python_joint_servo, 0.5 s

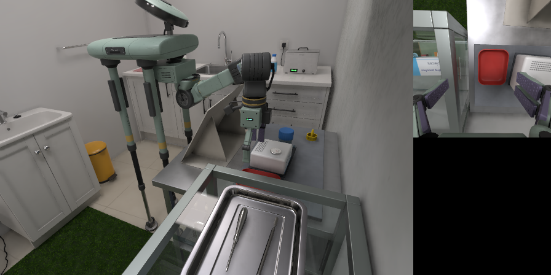R joints 8 117 92 62 65 100 106, 677 -407 184, 0 -1 -100, -2 100 -1, 118. Torso joints 617. Base. Camera 816 -965 544, -41 78 -48, 90 43 -6
arm.servo_j([0.142, 2.046, 1.607, 1.088, 1.132, 1.748, 1.857])
arm.gripper.move(0.118)
torso.move(0.617)
base.move(0.000, 0.000, 0.000)

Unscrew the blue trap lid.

arm.servo_j([-0.171, 2.028, 1.526, 1.291, 1.138, 1.729, 1.908])
arm.gripper.move(0.084)
